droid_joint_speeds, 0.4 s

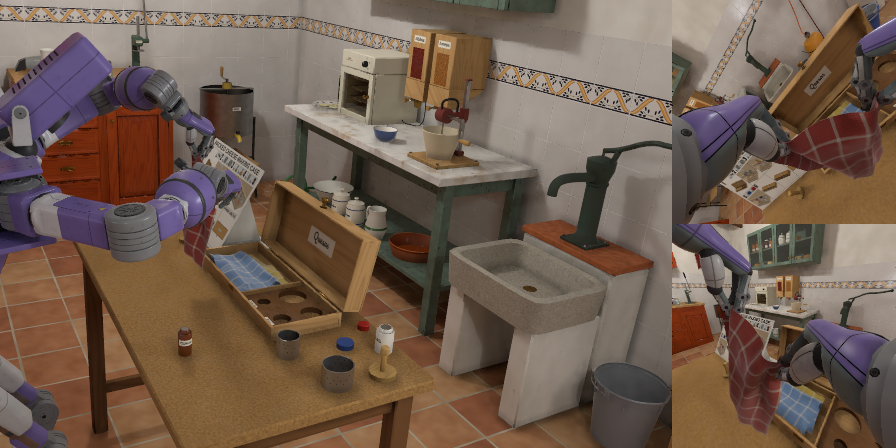R joints 124 64 -90 112 107 -30 27, 528 -89 290, -1 65 -76, 89 36 29, 0, tips 15 41 124, 22 50 125, 5 47 125, -13 47 122. L joints 143 24 -85 98 74 -99 60, 533 46 362, 5 25 -97, -99 10 -2, 0, tips 11 -43 124, 22 -48 125, 8 -52 128, -13 -47 122. Torso joints 412. Base. Camera -56 -1684 877, 48 80 -35, 87 -49 8

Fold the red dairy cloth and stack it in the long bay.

[0.35, -0.21, -0.08, -0.06, -0.30, -0.61, 0.48, 1.00, 0.000, 0.000, 0.000, 0.000, 0.000, 0.000, 0.000, 0.000, 0.000, 0.000, 0.000, 0.000, -0.06, 0.16, 0.05, 0.13, 0.01, 0.04, 0.13, 1.00, 0.000, 0.000, 0.000, 0.000, 0.000, 0.000, 0.000, 0.000, 0.000, 0.000, 0.000, 0.000, -0.001, 0.000, 0.000, 0.000]
